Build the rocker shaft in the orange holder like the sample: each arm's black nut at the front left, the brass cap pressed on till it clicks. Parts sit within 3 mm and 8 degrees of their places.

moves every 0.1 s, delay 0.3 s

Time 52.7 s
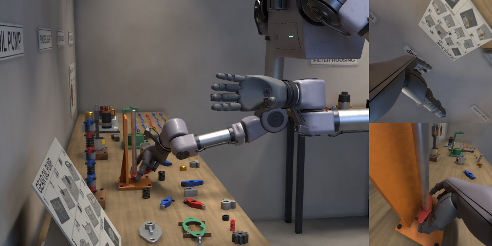C509 R459614693448584485478504598053t515500625i525592626m505545563r488543556l472540551e570562675 L529530517465488407594494465096t515512623i526395624m505394625r484394622l460398603e648535549

Rt500494500i501508500m500499503r500499503l500499502
Rt500494500i501507500m500499507r500498506l500499504
Rm500498507r500497507l500499504
Rt500499500m500500506r500498506l500499505
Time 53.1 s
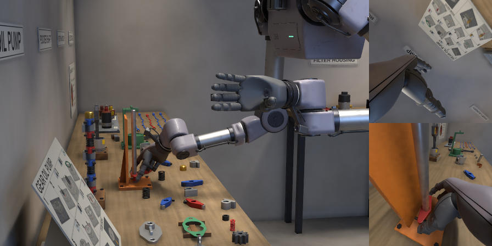C509 R459615693448584485478505598059t515497625i525597626m505544563r488543557l472540551e570562675 L530530517465488407594494465096t515512623i526395624m505394625r484394622l460398603e648535549

Rt500499500m500500505r500499504l500499504
Rl500499504
hold
Rr500500501
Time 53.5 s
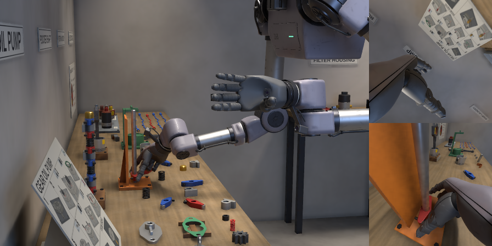C509 R459614693448584485478505598064t515493625i525601626m505543572r489540565l473538557e570562675 L530530517465488407594494465096t515512623i526395624m505394625r484394622l460398603e648535549

R502499501
R510495502
R518491503
R523489506501497499500
R523490510502493498500t500501500i500498500
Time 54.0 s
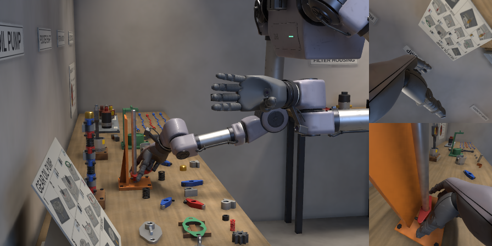C509 R459614693448584485478505598065t515492624i525601626m505543574r489540566l473538559e570562675 L529530517465488407594494465096t515512623i526395624m505394625r484394622l460398603e648535549

R517493513504485496500t500505500i500495500
R510497514506478494500t500508500i499492500
R506498515507474494500t500510500i499491500
R506500516508472494500t500510500i499490500
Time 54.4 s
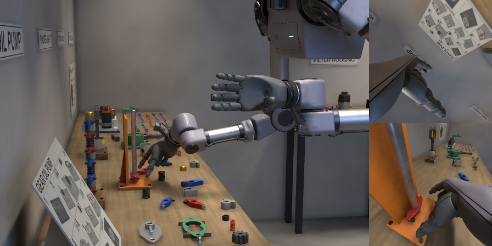C509 R468610695450585483474504597064t515493624i525600626m505543574r489540566l473538559e580561679 L530530517465488407594494465096t515512623i526395624m505394625r484394622l460398603e648535549

R506501517508472494500t500510500i499490500
R505501517507473494500t500511500i499489500
R505501517506472494500t500510500i499490500
R506501517506472494500t500501500i500498500
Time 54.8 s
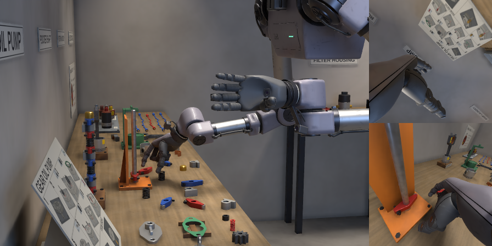C509 R472610702467591477438498578045t515505625i524587626m505543574r489540566l473538559e586557697 L530530517465488407594494465096t515512623i526395624m505394625r484394622l460398603e648535549

R506502517506472495500t500506499i499493499m500500499r500500498l500500499
R506502517505472495500t500498500i500498500m500500501r500500499l500499500
R507502517505472495500t500502500i500498500r500500501
R507501517505472495500t500502500i500498500m500500501r500500501l500500501
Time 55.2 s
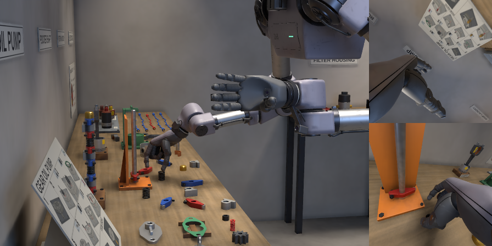C509 R475611709485596476412498547032t515514625i523578626m505543574r489540566l473538559e585549715 L530530517465488407594494465096t515512623i526395624m505394625r484394622l460398603e648535549

R508501518505472496500t500510499i499490498m500500498r500500499l500501499
R509501519504471496500t500502500i500501500m500501500r500501500l500501500
R510501519504471496500r500500501
R511500519503472496500m500500501r500500501
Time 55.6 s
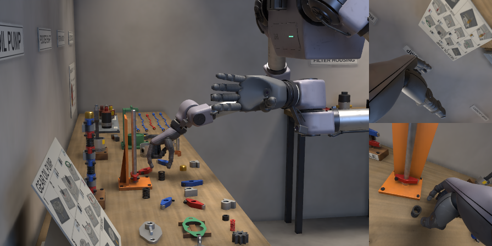C509 R479612716501598480400502507026t515517624i523573626m505543574r489540566l473537559e580539731 L530530517465488407594494465096t515512623i526395624m505394625r484394622l460398603e648535549

R512499519503472497500
R514499521502471498500
R516499522501470498500
R516498522500471499500
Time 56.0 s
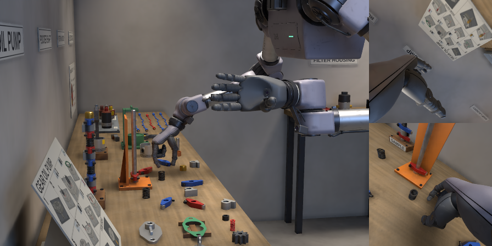C509 R483612724511599488404508471026t515518624i523575626m505544574r489540566l473538559e575531739 L530530517465488407594494465096t515512623i526395624m505394625r484394622l460398603e648535549

R517498522499470500500
R519498522498471500500
R520497523498471501500
R521497524497471502500
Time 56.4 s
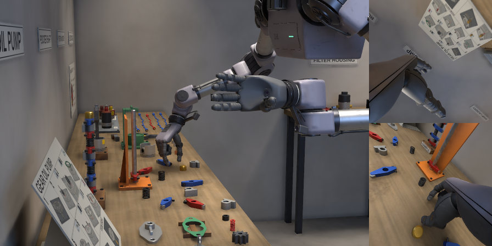C509 R490611733517599496425510435026t515518625i523575626m505543574r489540566l473538559e569522745 L530530517465488407594494465096t515512623i526395624m505394625r484394622l460398603e648535549

R522497525496471503500
R522497524496473504500
R520497521497476503500
R516498517497480502500
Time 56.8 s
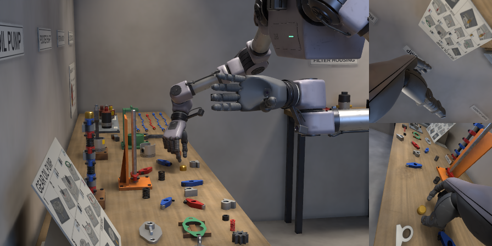C509 R499610745514599500463505407026t515518625i523575626m505543574r489540566l473538559e563520746 L530530517465488407594494465096t515512623i526395624m505394625r484394622l460398603e648535549

R510499511498486502500
R507499506499492501500
hold
R501500501
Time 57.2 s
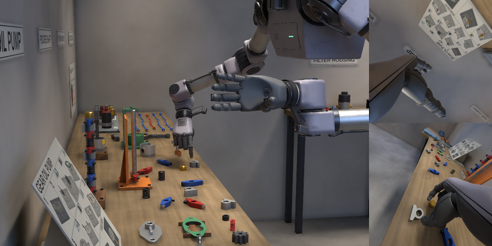C509 R506609752510600499492500400026t515518625i523575626m505543574r489540566l473538559e560520746 L530530517465488407594494465096t515512623i526395624m505394625r484394622l460398603e648535549

hold
hold
hold
hold
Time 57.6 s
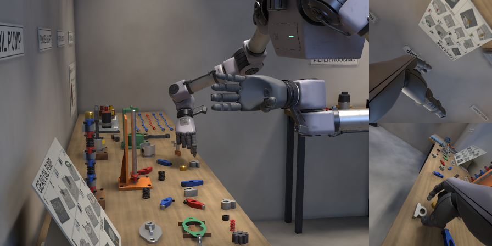C509 R507609754509600499499499400026t515518625i523575626m505543574r489540566l473538559e560520746 L530530517465488407594494465096t515512623i526395624m505394625r484394622l460398603e648535549

hold
R500508500
R500515500
R500519498
R500517499
R500515500
R500511500t500503500i500498500
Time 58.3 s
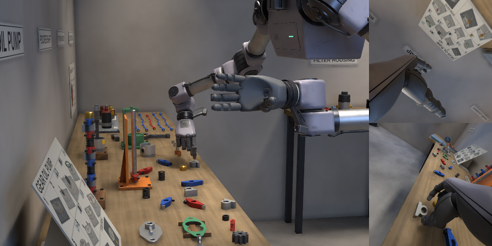C509 R508612754509600499499499400026t515518625i523575626m505543574r489540566l473538559e558523744 L530530517465488407594494465096t515512623i526395624m505394625r484394622l460398603e648535549

R500506500t500507500i500495500
Rt500510500i499491500
Rt500511500i499490500
R499500500t500504500i499490500
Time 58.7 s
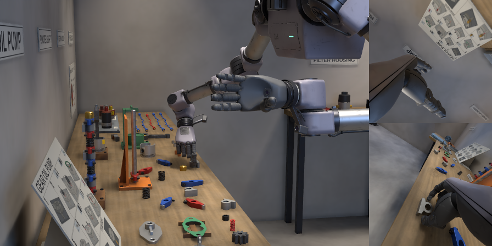C509 R507618754509600499499499400024t515519625i523574626m505543574r489540566l473538559e554529739 L530530517465488407594494465096t515512623i526395624m505394625r484394622l460398603e648535549

Rt500502499i500496499
Rt501510497i499489496m500500498r500500498l500500499
Rt502520494i499483493m500500497r500500497l500500497
Rt503522493i499481493m500500497r500500497
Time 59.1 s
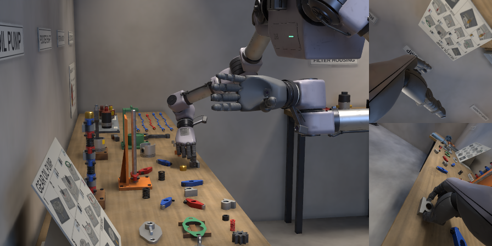C509 R507618754509600499499499400013t515526625i522566627m505543574r489540566l473538559e554529739 L530530517465488407594494465096t515512623i526395624m505394625r484394622l460398603e648535549

R500500500t503522493i498481493m500500497r500500497l500500498
Rt504518495i499484495m500500497r500500497l500500498
Rt504511497i499490497m500500497r500500497l500500498
Rt504509498i499492498m500500497r500500497l500500498
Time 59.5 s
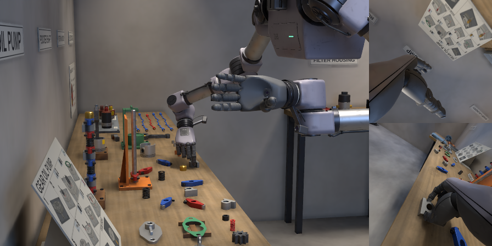C509 R507619754509600499499499400011t513528624i522565625m505543571r489540563l473538557e554529739 L530530517465488407594494465096t515512623i526395624m505394625r484394622l460398603e648535549

R500499500m500500497r500501497l500501498
R500491500m500500497r500501497l500501498
R500482501m500500497l500501498
R500473502
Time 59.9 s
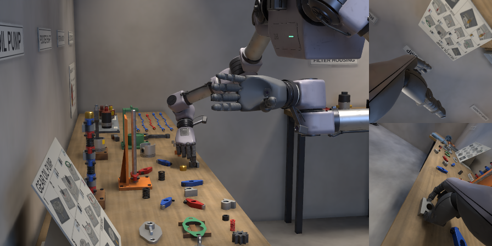C509 R507619754509600499499499400012t514528624i522565625m505544568r489540560l473538554e554529739 L530530517465488407594494465096t515512623i526395624m505394625r484394622l460398603e648535549

R500469501i499490497m500501498r500501499l500501498
R500473500t502511498i499489497
R501482499t503513497i499487496m500501499r500501499
R500491499t503515496i499485495
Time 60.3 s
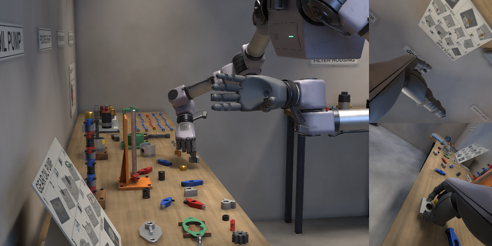C509 R507612754509600499499499400012t515528624i522566626m505544564r488541557l472539552e558523744 L530530517465488407594494465096t515512623i526395624m505394625r484394622l460398603e648535549

Rt503517495i499483494
Rt503519494i499481493
Rt503521493i498480492
hold
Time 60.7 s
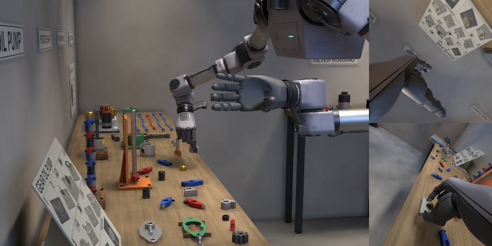C509 R507604754509600499499499400012t515528624i522565625m505545563r488542556l472540551e561514749 L530530517465488407594494465096t515512623i526395624m505394625r484394622l460398603e648535549

B499506494
Rt505521494 B497518484
B495532473
R502502496 B494544463
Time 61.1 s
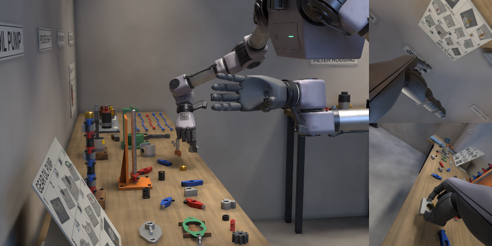C509 R507604754509600499499499400011t513529624i522565625m505545563r488543556l472540551e562514749 L529530517465488407594494465096t515512623i526395624m505394625r484394622l460398603e648535548

Rt505515496i499486496r500501500 B493554455
Rt504509498i499491498 B492561449
R501501497500499500500 B492564447
R500500499 B492563447
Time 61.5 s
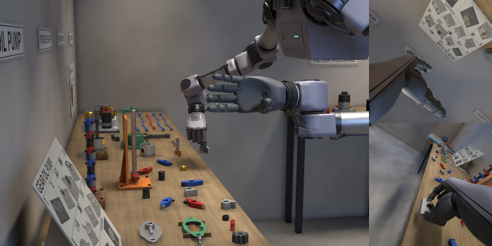C509 R524603747509600498490499400011t514528624i522565625m505545563r488543556l472540551e580514734 L525531509457488411590494457096t515512623i526395624m505394625r484394622l460398603e645535526

B493560449
B493554453
B494544462
B495533471
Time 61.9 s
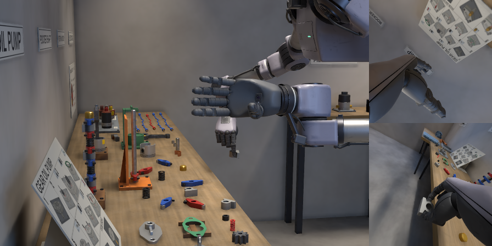C509 R548604731509600497478499403012t516528624i522566626m505545563r488543556l472540551e599514715 L517530495445488417584493446096t515512623i526395624m505394625r484394622l460398603e640535500

B497521482
B499508493
hold
hold
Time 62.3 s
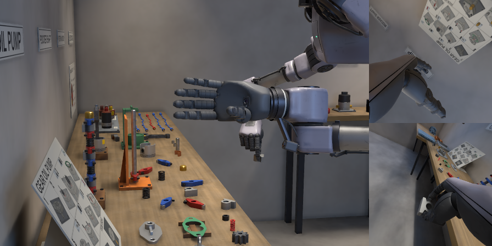C509 R567604715508600496466499406012t516528624i522566626m505545563r488543556l472540551e615514693 L508530485436488424577493436096t515512623i526395624m505394625r484394622l460398603e630535475

hold
Rt500510498
hold
hold
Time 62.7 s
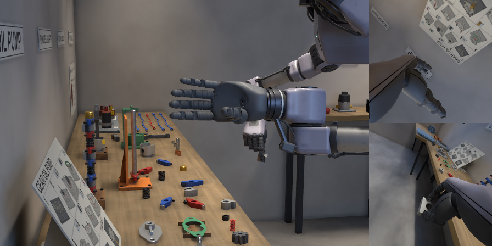C509 R568603715508600496465499406012t516528624i522566626m505545563r488543556l472540551e617514691 L507530485435488425576494435096t515512623i526395624m505394625r484394622l460398603e629535473

R500500500
hold
Rt503510497
hold
